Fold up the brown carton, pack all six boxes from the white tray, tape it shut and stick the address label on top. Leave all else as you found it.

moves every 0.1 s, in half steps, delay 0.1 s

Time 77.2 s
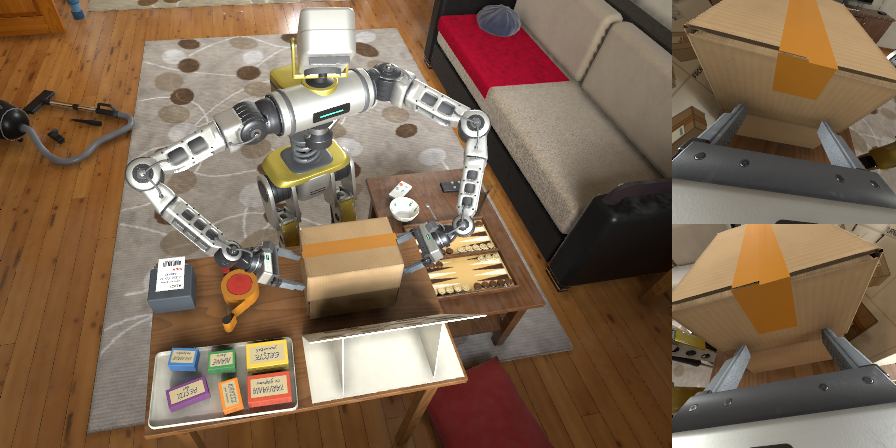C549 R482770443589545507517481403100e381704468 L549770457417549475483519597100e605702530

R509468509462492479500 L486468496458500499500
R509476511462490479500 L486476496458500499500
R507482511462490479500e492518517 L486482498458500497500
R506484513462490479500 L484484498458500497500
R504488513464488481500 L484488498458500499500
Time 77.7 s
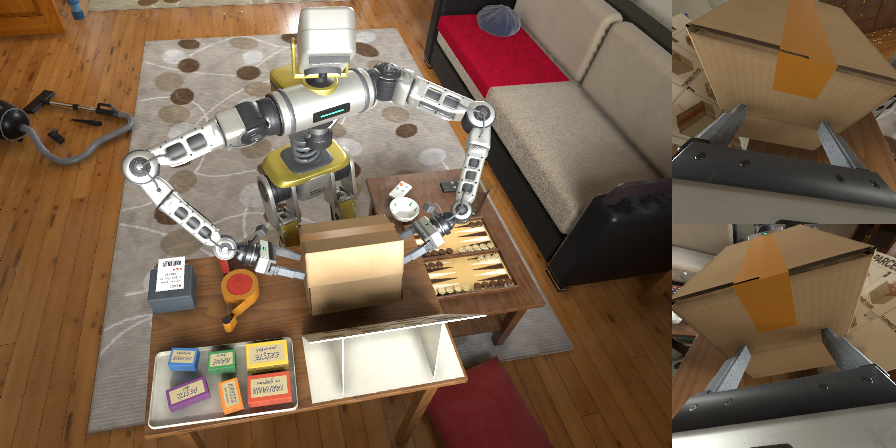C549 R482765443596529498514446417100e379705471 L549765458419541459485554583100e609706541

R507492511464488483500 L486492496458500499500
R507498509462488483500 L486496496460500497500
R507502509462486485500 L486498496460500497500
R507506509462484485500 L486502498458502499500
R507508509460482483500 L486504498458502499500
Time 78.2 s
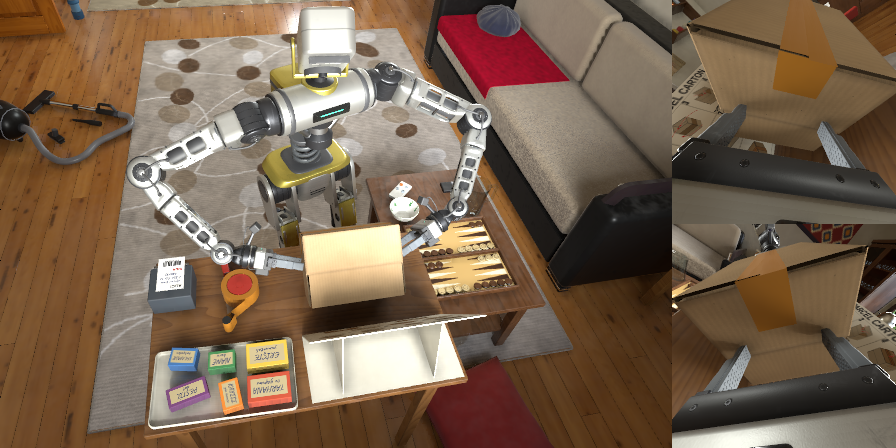C549 R482765444599513499510419442100e379718479 L549766458420528447490581558100e608717549

R507508509460478483500 L486502498458502499500
R507506507462476485500 L486498498460502497500
R507506505461476487500 L486498498460502497500
R507504505459476489500 L486496500460504497500e483538506
R507504507459476491500 L486496500458504497500e481538504
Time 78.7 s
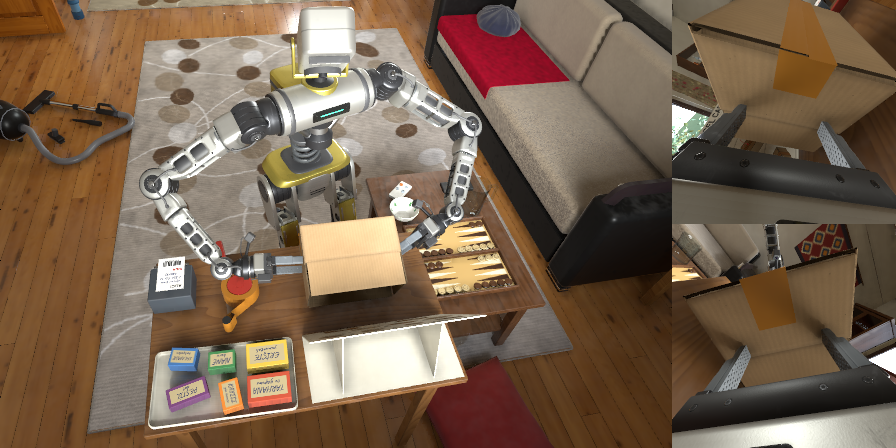C549 R482766444599499517503403475100e385730480 L549767458420513441497597526100e605728553

R505504505461476491500 L486496498458504497500e478538501
R503506504461474493500 L484498498460504497500e476538499
R503506504458474497500 L484496498460504497500e476536495
R505506505458474499500 L486496500458504497500
R505504507458476499500 L486496500458506495500
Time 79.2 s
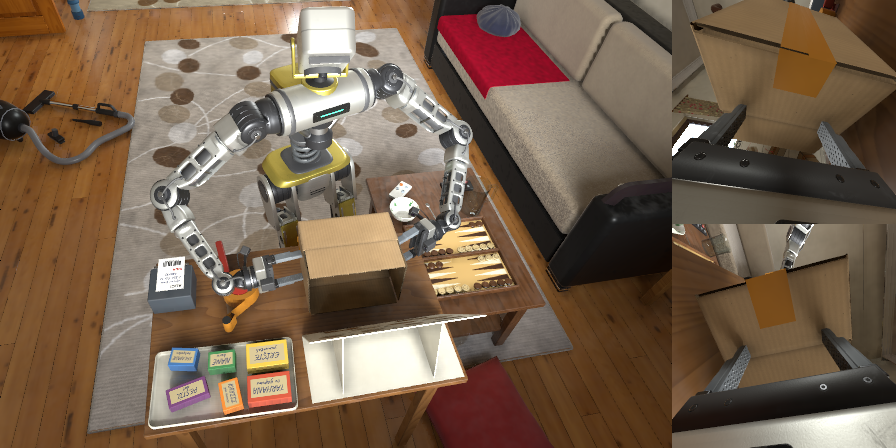C549 R482767444593501538496401511100e391735475 L549768458419497441504599489100e599737554

R503506504460476501500 L484496500459512493500
R503506504459476503500 L482496500461520491500
R504506502457478505500 L482496498461526487500
R506506503457480505500 L482496498462528483500
R506504503457488503500 L484494500462528481500
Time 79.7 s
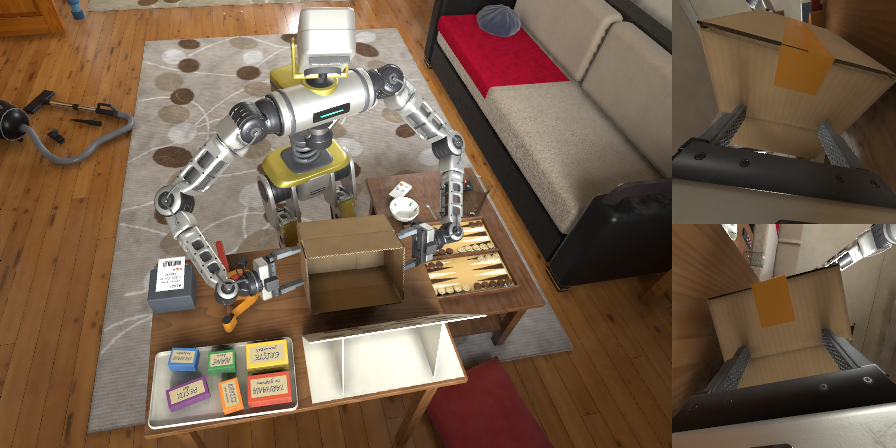C549 R481768445584515552490410542100e394734469 L548769458411489456510590457100e594740544

R506504503458498499500 L482494500462528479500
R506504503458502495500 L482494500463528477500
R506504503458502495500 L482496500465526475500
R506504501460502495500 L484498502465524473500
R506506501460504495500 L486500502463522473500
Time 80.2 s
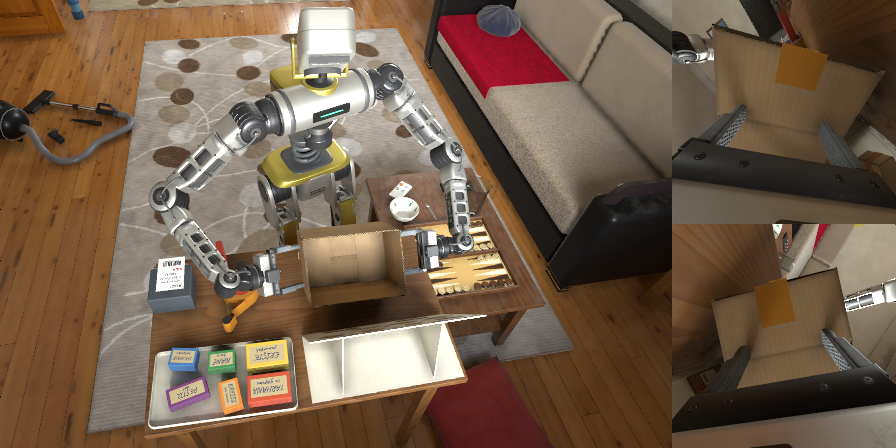C549 R481769445583531546483435574100e389730472 L548770458402503480517565426100e592736533

R508510501459504493500 L488504502463522471500
R508514501459504493500 L488508502466520469500
R508516499461504493500 L488512502466518467500e511476491
R506518499461504493500 L486516502464516467500e514478498
R508524499461504493500 L486524502464514467500
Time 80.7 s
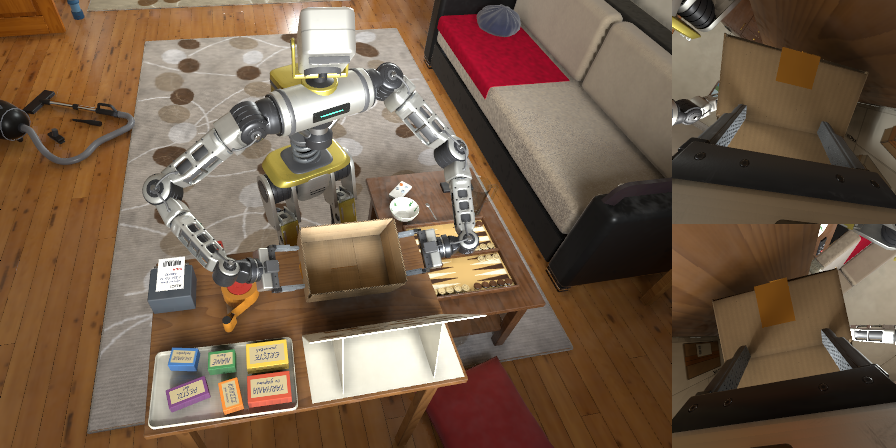C549 R481773446586540533480468592100e385728477 L548773458405529489521533408100e595731531

R508530501461504493500 L487530504466512467500
R508532501465504493500 L487530504469508478500
R508530499471504494500 L486530502471506488500
R508524499478504495500 L486526502478506495500
R508516499486504496500 L486516502486504498500
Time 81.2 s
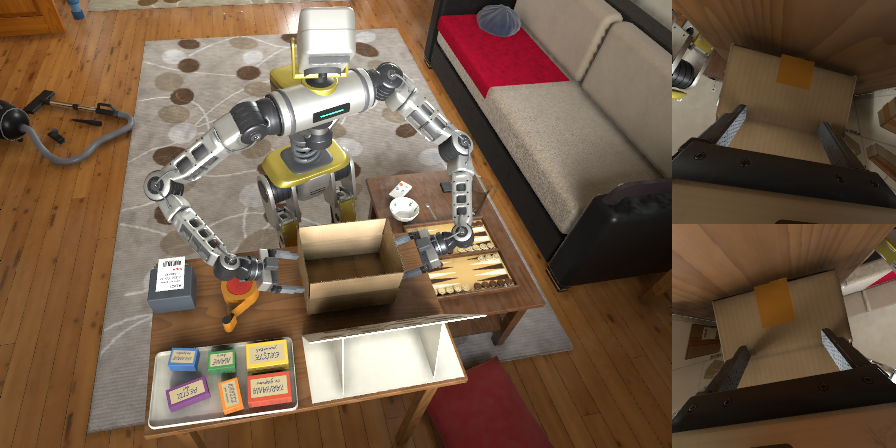C549 R481781446588543520479497598100e385732483 L548780458411543482521503402100e597731535

R502510498494504497500 L491510505492504499500
R497504496 L497506506
R483504494 L511504507
R473500492 L525502507
R476500495 L526498505
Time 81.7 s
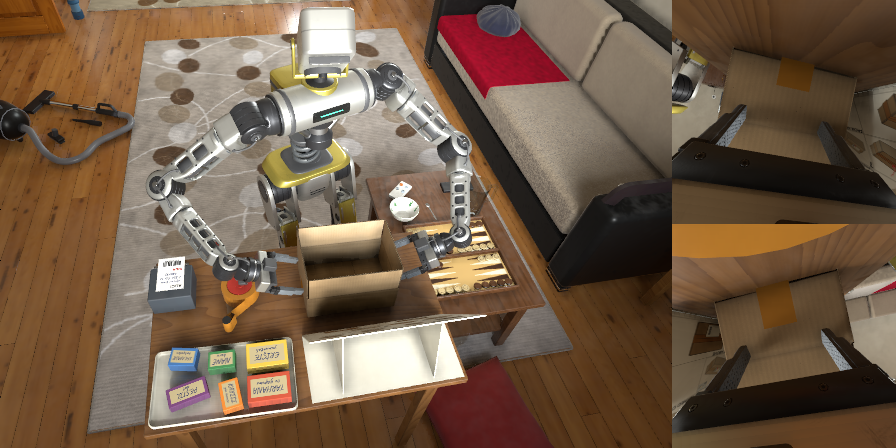C549 R478782445589542518480500598100e384732485 L550782459411542482520500402100e597732536

R486500498 L514500504
L506500501
hold
hold
hold
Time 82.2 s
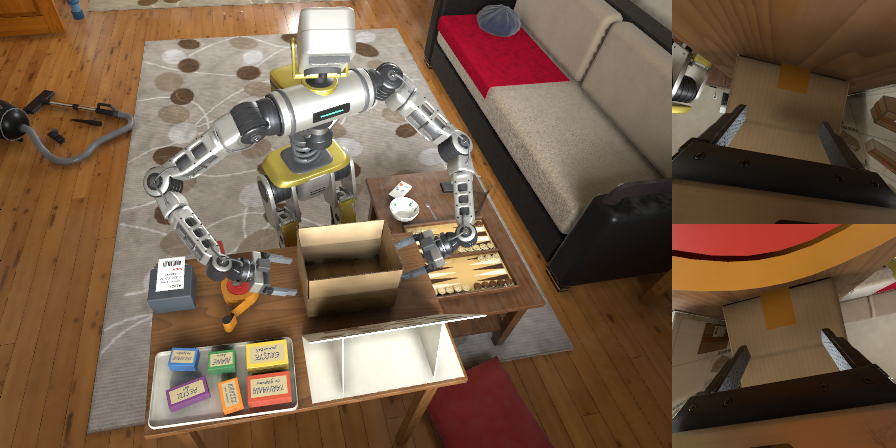C549 R475782444589542518481500598100e383731486 L553782460411542482520500402100e597732536

R488462484506498503500 L512464500503492504500
R476430469513496508495 L524434501509484511500
R481434457522492515500 L524444499512474516500
R491454446531490522500e529492435 L511476495515466522500
R493458443535486527496e549522436 L507488493517462524503
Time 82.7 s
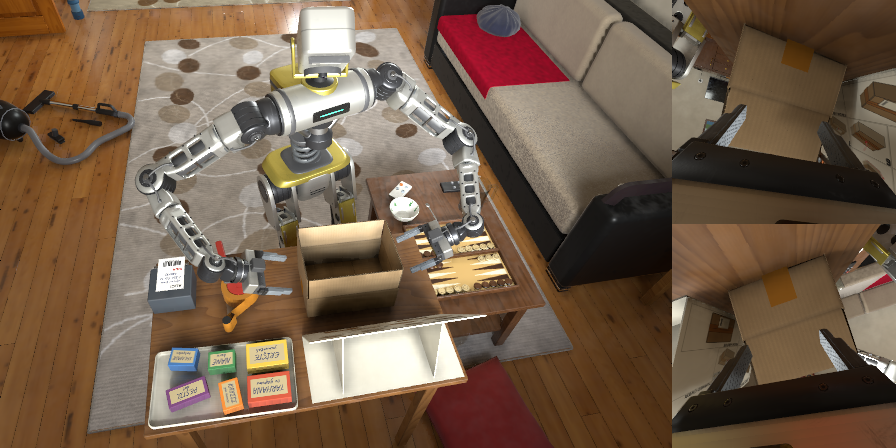C549 R472769435583548529477482596095e384724475 L556772459411534469537511408100e602729545

R492450453535484529500e561530435 L511486493517462524500
R491444459530480532496e567520432 L515482496519462525500
R490444456522478533500e574508425 L517480496519464525500
R486444452518476535497 L519480496519466525500
R486452454510476532500 L518482498517470522500
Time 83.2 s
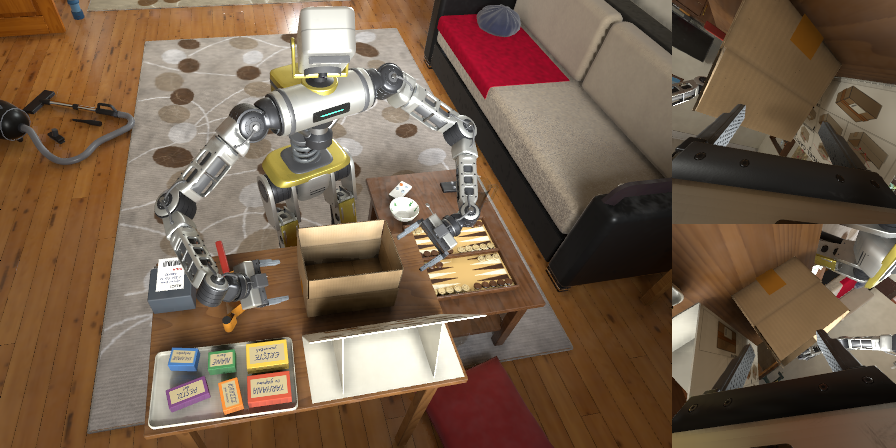C549 R469755423559558556471451582084e403728456 L560767458420523445560537429103e604730556

R489466458501480526500 L516484500516476518500
R491478461495484524500e546462454 L514488500512480516500
R491480459493484521500e534436454 L514488498510480513500
R490482452491486523500e532418454 L514486500512480516500
R486484436483486526500e546414456 L520482501518474520500
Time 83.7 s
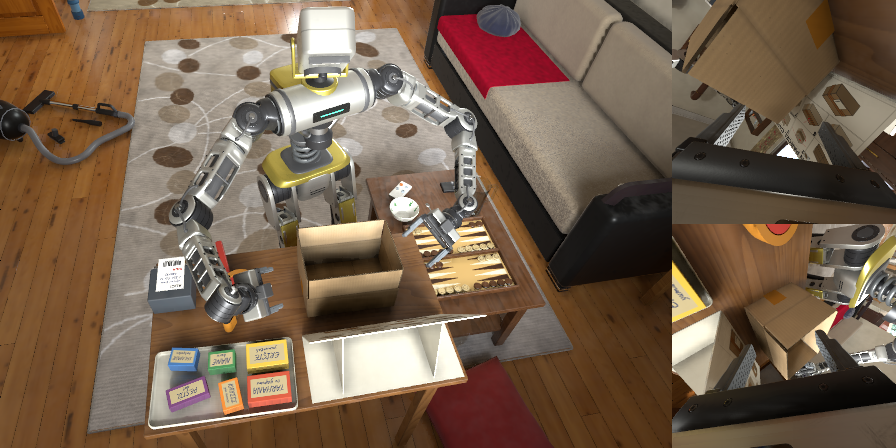C549 R466748409532572561471446579084e415714442 L565763458431519430566557451103e605728563

R484486419474486531500e566418458 L526480499521470525503
R484488405465488534500e577428468 L530478500523466527500
R487492396455492533500 L532478502524462529500
R490496394450496530500 L532478502526460532500
R493502398446500527500 L534480502528460534500
